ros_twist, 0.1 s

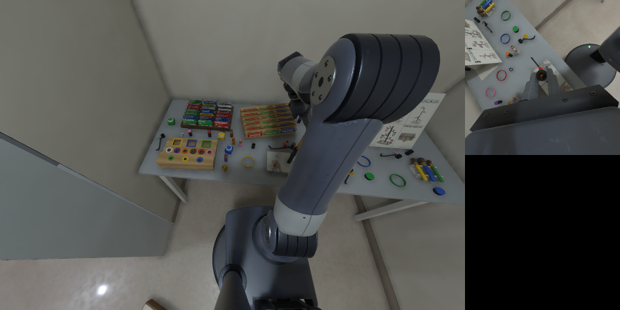R 424 -150 305, -31 -51 -80, -86 52 0, 20. Base. Camera 11 153 742, 54 -1 -84, -1 -100 0

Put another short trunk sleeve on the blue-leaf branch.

twist: {linear: {x: -0.002, y: 0.001, z: -0.175}, angular: {x: 0.00, y: 0.00, z: 0.00}}
gripper: {position: 0.014}
cmd_vel: {linear: {x: 0.000, y: 0.000}, angular: {z: 0.00}}
